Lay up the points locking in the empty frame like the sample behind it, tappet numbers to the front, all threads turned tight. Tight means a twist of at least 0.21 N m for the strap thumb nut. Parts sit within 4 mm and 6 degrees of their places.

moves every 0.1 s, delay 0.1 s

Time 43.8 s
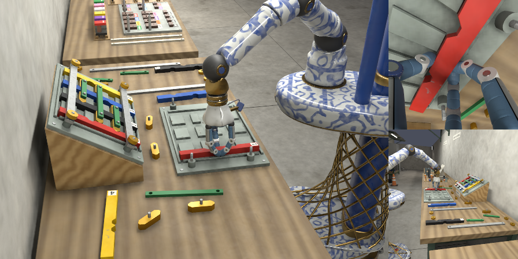C530 R516691541505599485519484403015t500465646i505503646m495503645e574592591

R501498499t500499500i500501500m499500500
R501497498i501501500m499501500
Rt500500499m499501500
R501498499t500500499i501501499m499501499
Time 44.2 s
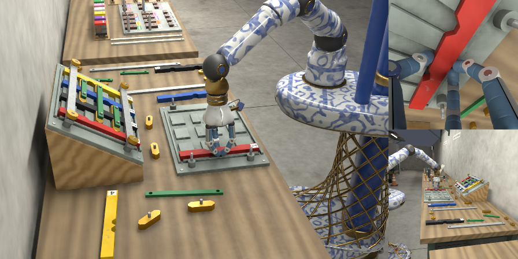C530 R516690541505599485519485403021t500461646i507504646m493504646e574592591

R501498498t500497500i506504500m494504500
R500496499t500490500i516509500m484509500
R500495500t500485500i523513501m477513501
R500494500t500489500i520512501m480511501
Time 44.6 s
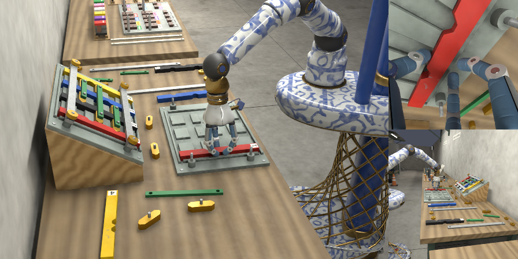C530 R516689540505599485519485403048t500451646i520512646m480512646e574592591

R500493500t500497500
R500493500t500504500
R500494500t500506501
R500495500t500505501m499501500
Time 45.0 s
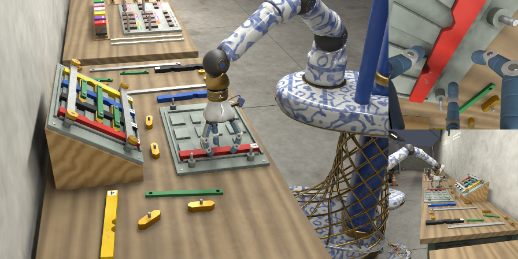C530 R516686540505599485519485403068t500449646i532519647m468518647e574591591

Rt500505500
Rt500504500
Rt500504500
Rt500504500
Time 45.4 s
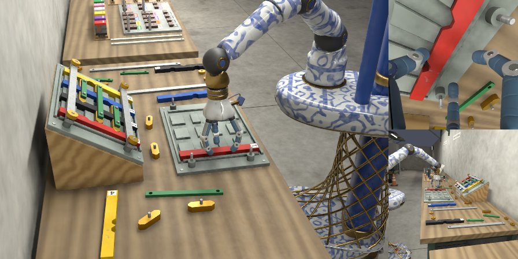C530 R516685540505599485519485403064t500456647i533519647m467519647e575590591

Rt500505500
Rt500505500
hold
hold
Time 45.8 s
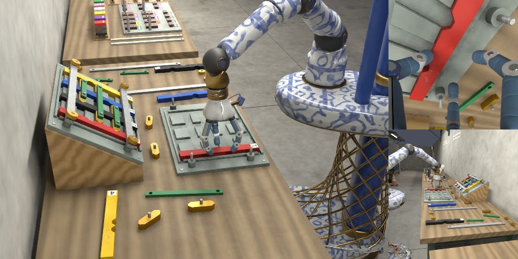C530 R516685540505599485519485403060t500462647i533519647m467519647e574590591

R500500500
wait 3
R500500505t500496500i504502500m496502500
R498500511
R494499525501500500500
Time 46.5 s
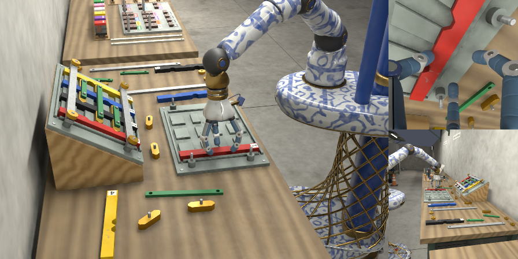C530 R516686541505599485519485403062t500461647i534520647m466520647e574590592

R491500540502499501500
R489499551502499501500e499484517
R488499556502499501500e498485519
R487500558503499501500e496487520
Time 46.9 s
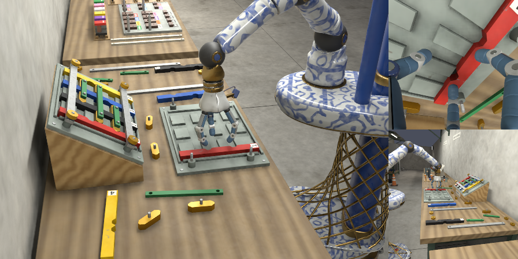C530 R512685557504599487520487403068t500458647i536521647m463521647e574585598

R486500559503499501500e494488521
R487500559503499501500e494490521
R487500559503499501500e493492521
R487500559503499501500e493494520
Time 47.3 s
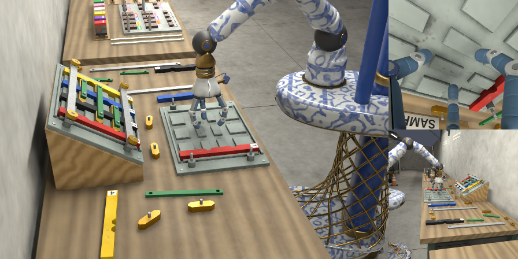C530 R507685582503600491522490403068t500458647i536521647m463521647e571579607

R486499559503499501500e492495520
R487500559503499501500e491497520
R487500559503499501500e490498520
R487500558503499501500e490500520
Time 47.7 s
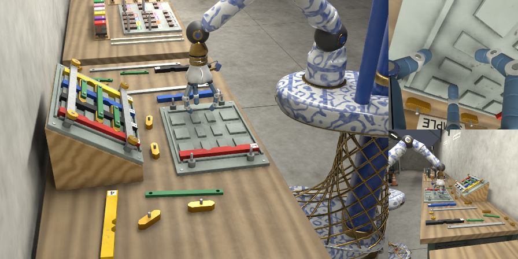C530 R501686612502600495523495403068t500458647i536521647m463521647e567577619

R487500557503499501500e489501519
R488500553503499501500
R489500546503499501500
R493500531
